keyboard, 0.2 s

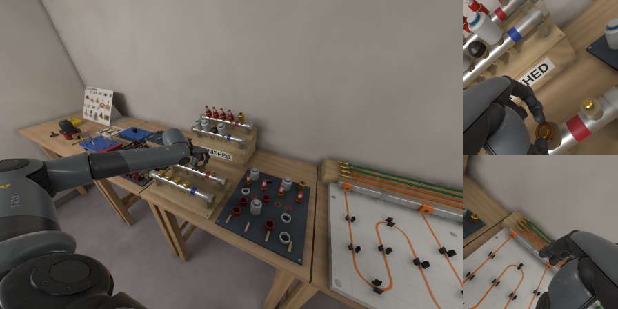R 470 175 101, 0 100 -1, 38 1 93, 96, tips 17 -13 122, 29 106 123, 6 107 125, -18 107 121. L -146 478 570, 0 100 0, -43 0 -90, 10, tips 15 -27 108, 25 -62 109, 6 -45 63, -14 -42 57. Base. Head 22 36. Camera 579, 0 58 81, 100 0 0

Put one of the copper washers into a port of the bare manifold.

L> f5 x10 thumb 1 0 0
